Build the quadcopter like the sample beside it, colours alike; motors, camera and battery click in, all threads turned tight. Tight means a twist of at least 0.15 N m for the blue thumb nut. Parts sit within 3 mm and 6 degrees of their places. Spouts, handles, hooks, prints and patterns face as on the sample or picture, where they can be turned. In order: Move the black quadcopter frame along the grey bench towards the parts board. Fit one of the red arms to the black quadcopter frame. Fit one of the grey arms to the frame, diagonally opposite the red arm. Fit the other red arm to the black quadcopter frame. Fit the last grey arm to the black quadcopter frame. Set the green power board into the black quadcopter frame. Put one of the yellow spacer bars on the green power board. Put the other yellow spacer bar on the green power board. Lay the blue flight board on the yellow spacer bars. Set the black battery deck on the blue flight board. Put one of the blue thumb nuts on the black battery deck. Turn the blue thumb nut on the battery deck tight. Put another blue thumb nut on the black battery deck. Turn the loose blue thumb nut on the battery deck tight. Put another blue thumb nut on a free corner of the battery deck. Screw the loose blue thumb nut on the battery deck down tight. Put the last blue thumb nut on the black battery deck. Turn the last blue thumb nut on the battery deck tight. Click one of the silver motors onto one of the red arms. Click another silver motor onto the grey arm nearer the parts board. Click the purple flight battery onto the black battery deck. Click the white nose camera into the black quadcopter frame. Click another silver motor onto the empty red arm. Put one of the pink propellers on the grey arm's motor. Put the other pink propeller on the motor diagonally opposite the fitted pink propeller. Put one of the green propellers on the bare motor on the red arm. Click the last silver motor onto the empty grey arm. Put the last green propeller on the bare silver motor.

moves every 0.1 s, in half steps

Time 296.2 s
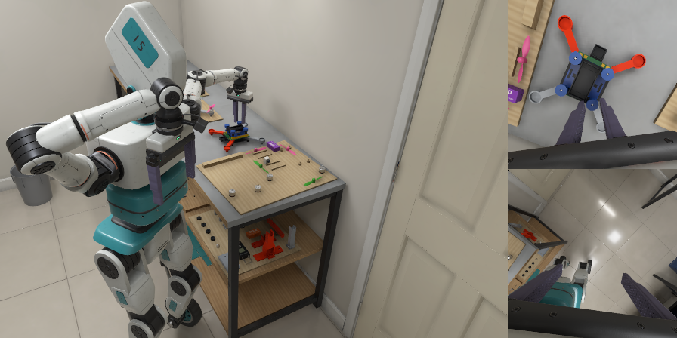C533 R453658469500600500454500411128e390610433 L487738732500600500412500547032e440662674

L500498500500408500500
L499498498500392500500
L499500498500392500500e494500499
L500500500500392500500
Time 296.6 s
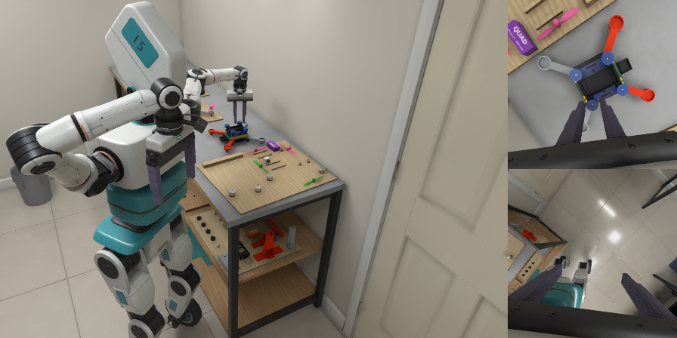C533 R453658469500600500454500411128e390610433 L487737732500600500401500485032e440660674

L501500502500390500500
L500500500500390500500
L500500500500392500500
L500500500500392500500e500500500
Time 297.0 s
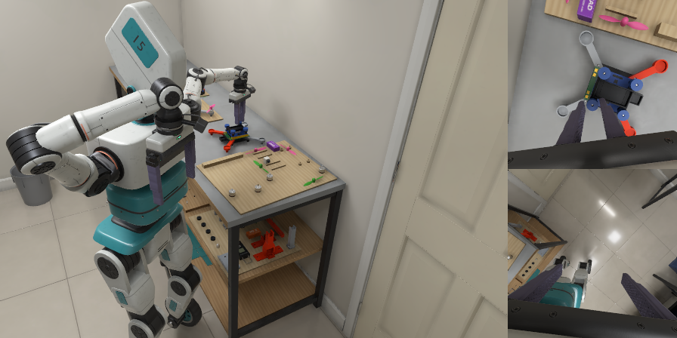C533 R453658469500600500454500411128e390610433 L488737732500600500444500417032e441659674

L500500500500390500500
L500500500500390500500
L498500501500390500500
L500500500500390500500
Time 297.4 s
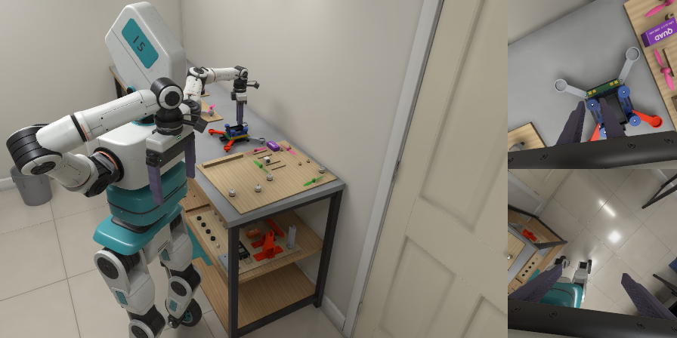C533 R453658469500600500454500411128e390610433 L487737732500600500533500406032e441658674

L500500500500392500500e500496500
L502500499500392500500
L500500500500390500500
L500500500500390500500
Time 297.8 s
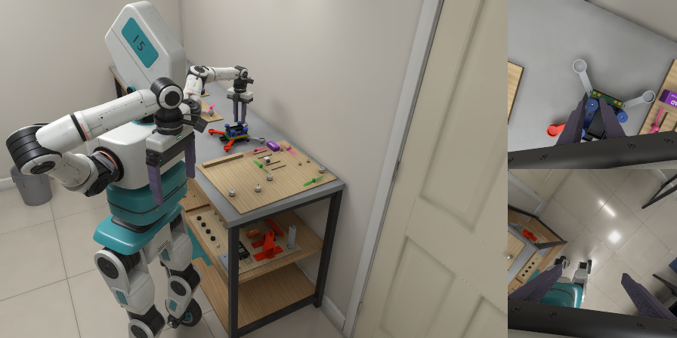C533 R453658469500600500454500411128e390609433 L487737732500600500592500460032e442656674

L500500500500392500500e499496498
L500500500500392500500
L500500500500390500500
L500500500500390500500
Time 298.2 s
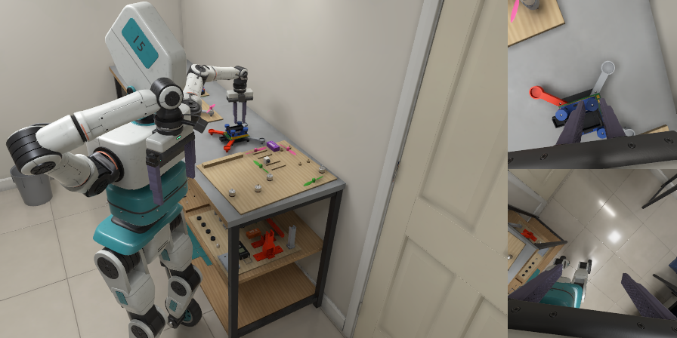C533 R453658469500600500454500411128e390610433 L487737732500600500592500540032e442654674

L500500500500392500500e503496501
L500500500500392500500
L500500500500390500500
L499500498498390501500
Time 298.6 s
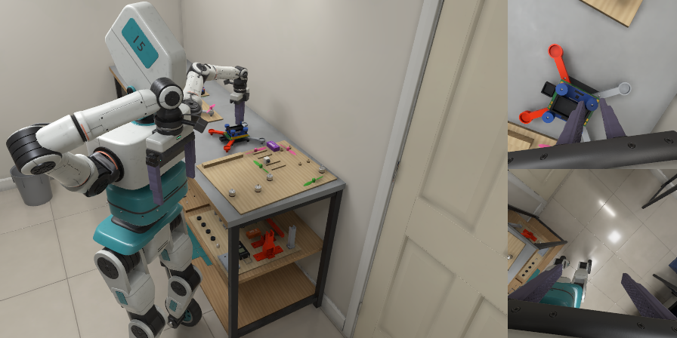C533 R453658469500600500454500411128e390610433 L487737732500600500533500594032e443652673

L500500500500390500500
L500502500500390500500e504494499
L500502500500398500500
L500502500500438500500
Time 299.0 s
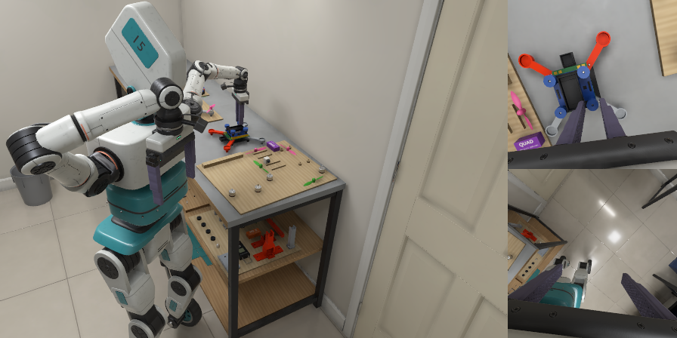C533 R453658469500600500454500411128e390610433 L487738732500600500455500589032e445650673

L500500500500478500500
hold
hold
L500500500500502500468
hold
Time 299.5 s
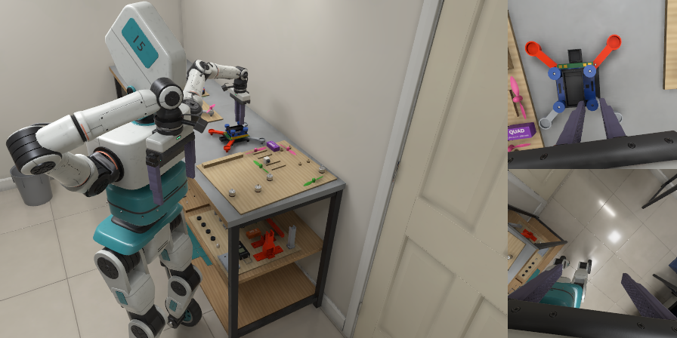C533 R453658469500600500454500411128e390610433 L487738732500600500447500585032e445650673

L500500500500500500500
hold
hold
hold
L500504500500516500500
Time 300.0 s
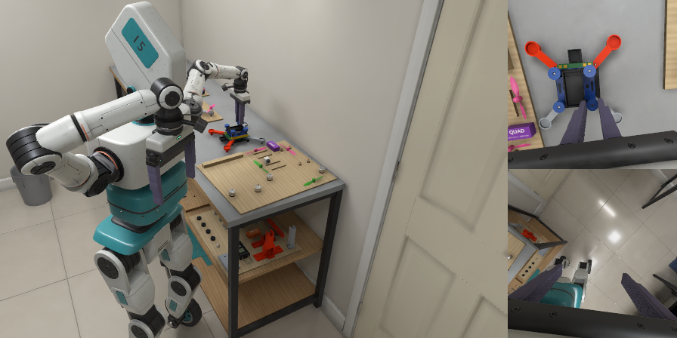C533 R453658469500600500454500411128e390610433 L488738732500600500447500585024e445650673

L500508500500538500500
L500508500500570500500
L500508500500598500500
L500508500500610500500
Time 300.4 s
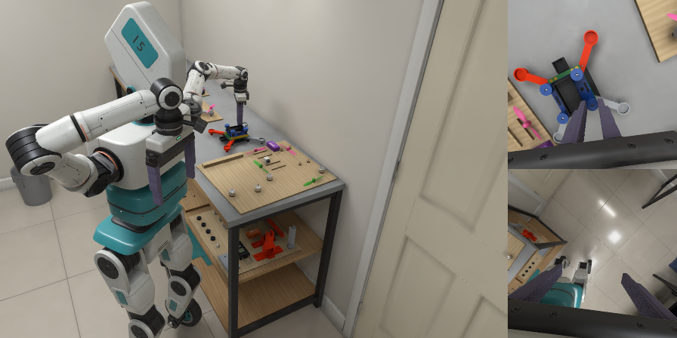C533 R453658469500600500454500411128e390610433 L488738732500600500492500600024e444651673

L500508500500612500500e491520504
L500508500500612500500
L500508500500612500500
L500508500500614500500
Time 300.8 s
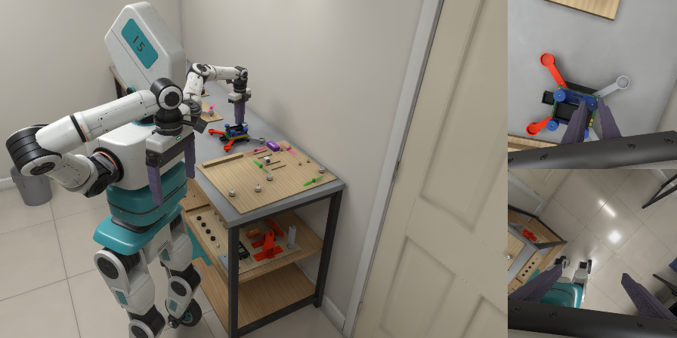C533 R453658469500600500454500411128e390610433 L488738732500600500569500573024e443654674

L500508500500614500500
L500508500500612500500e494514502
L500508500500612500500e491518501
L500508500500614500500
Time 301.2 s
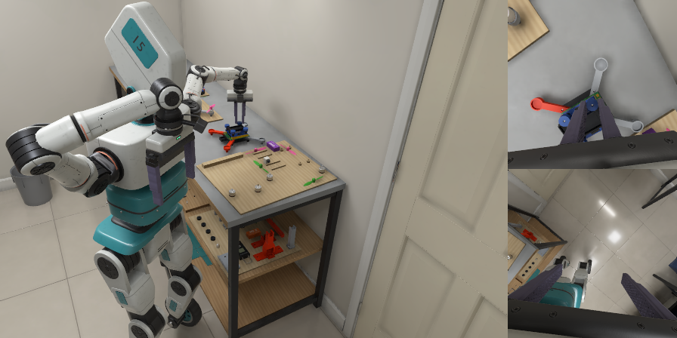C533 R453658469500600500454500411128e390610433 L487738732500600500600500498024e442656674

L500508500500614500500
L500508500500612500500
L500508500500612500500
L500508500500612500500
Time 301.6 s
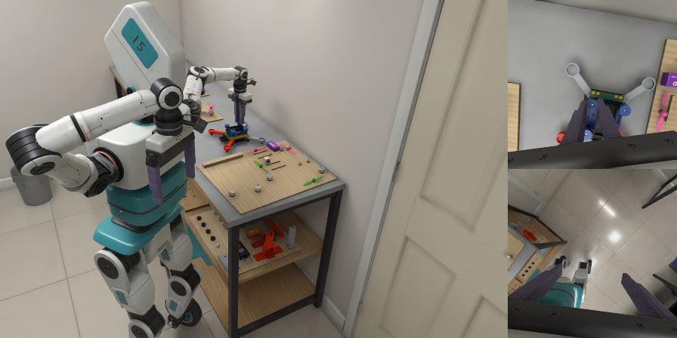C533 R453658469500600500454500411128e390610433 L487738732500600500565500424024e442657674

L500508500500614500500e493516500
L500508500500614500500
L500508500500612500500
L500508500500612500500
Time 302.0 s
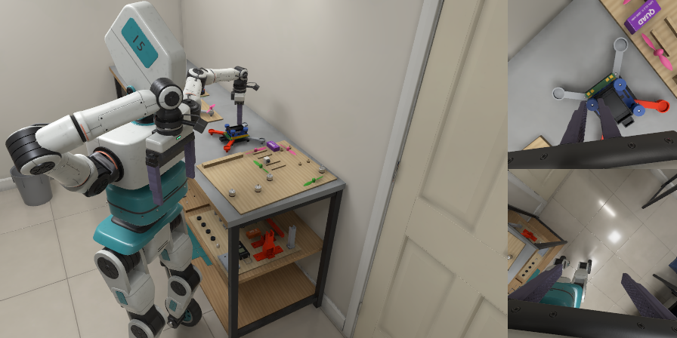C533 R453658469500600500454500411128e390609433 L487738732500600500488500401024e441659674

L500508500500614500500
L500508500500614500500
L500508500500612500500e496514501
L500508500500612500500
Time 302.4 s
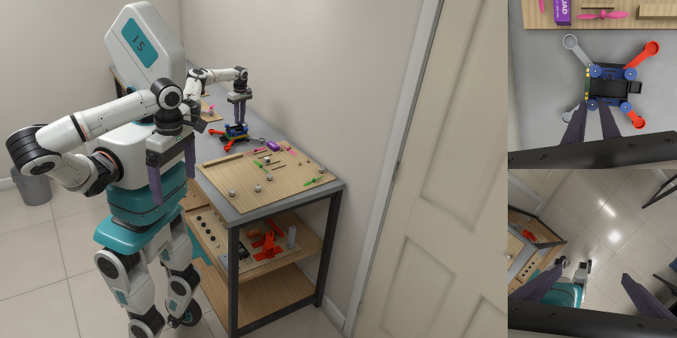C533 R453658469500600500454500411128e390610433 L487738732500600500418500443024e441661674

L500508500500614500500
L500508500500614500500
L500508500500608500500
L500504500500582500500
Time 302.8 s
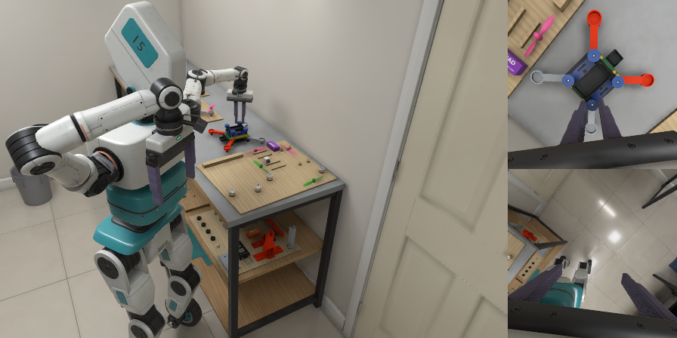C533 R453658469500600500454500411128e390610433 L487738732500600500402500522024e441661674

L500502500500554500500e496510501
L500500500500528500500
hold
hold
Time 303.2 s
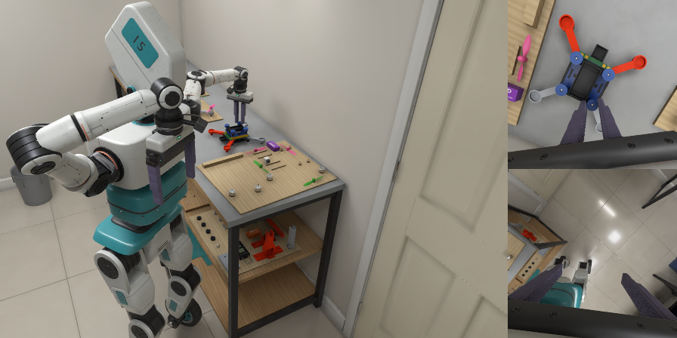C533 R453658469500600500454500411128e390610433 L487738732500600500411500545024e440662674

L500500500500500500510
L500500500500500500508
hold
hold
hold
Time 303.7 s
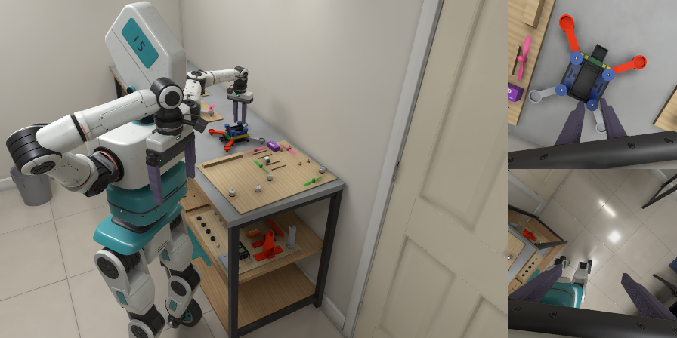C533 R453658469500600500454500411128e390610433 L488738732500600500411500545032e440662674

hold
hold
hold
L500500500500454500500
L500498500500408500500
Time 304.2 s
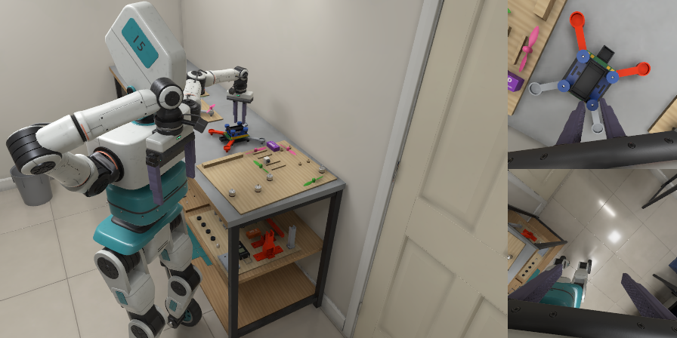C533 R453658469500600500454500411128e390610433 L487738732500600500403500523032e440662674

L500498500500392500500
L500500500500392500500
L500500500500392500500
L500500500502390499500e496500501
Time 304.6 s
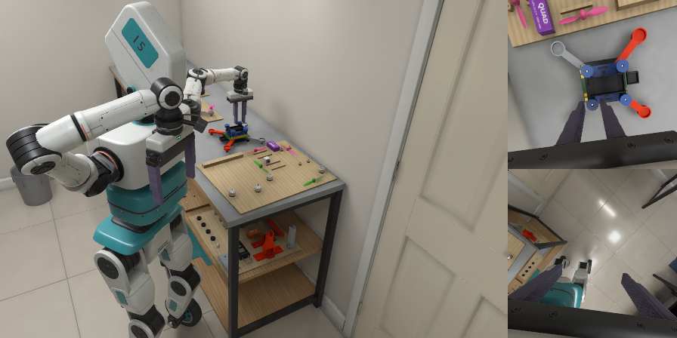C533 R453658469500600500454500411128e390610433 L487738732500600500417500445032e441660674

L500500500502390499500
L500500500499390498500
L500500500499392498500
L500500500500392500500
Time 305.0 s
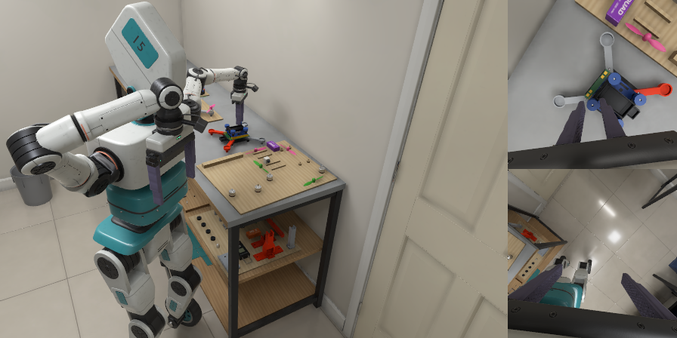C533 R453658469500600500454500411128e390610433 L488738732500600500474500404032e440659674

L500500500500390500500e500498500
L500500500500390500500
L500500500500392500500
L500500500500392500500
